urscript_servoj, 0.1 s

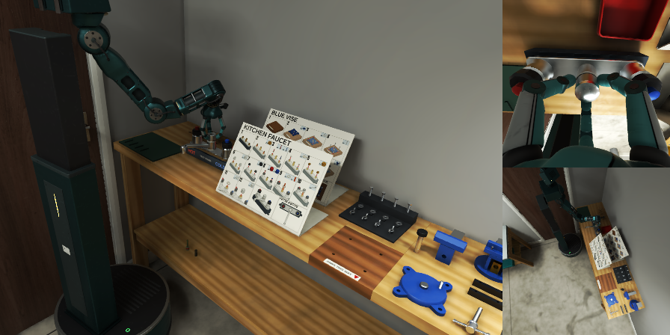R joints 39 29 86 43 -110 105, 469 -225 131, 0 0 -100, -59 -81 0, 39, tips 0 -28 152, 24 14 152, -24 14 152. Torso joints 832. Base. Camera -792 -1238 791, 76 47 -45, 55 -83 5
servoj([0.6824, 0.4994, 1.5054, 0.7553, -1.9273, 1.8264])
rq_move(188)
set_thumb([0.000, -0.028, 0.152])
set_index([0.024, 0.014, 0.152])
set_middle([-0.024, 0.014, 0.152])
set_torso([0.832])
set_base([0.000, 0.000, 0.0000])

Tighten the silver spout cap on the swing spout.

servoj([0.6828, 0.4593, 1.5756, 0.7194, -1.8333, 1.9816])
rq_move(222)
set_thumb([0.000, -0.017, 0.148])
set_index([0.009, 0.005, 0.145])
set_middle([-0.008, 0.005, 0.145])
set_base([0.000, 0.000, -0.0005])
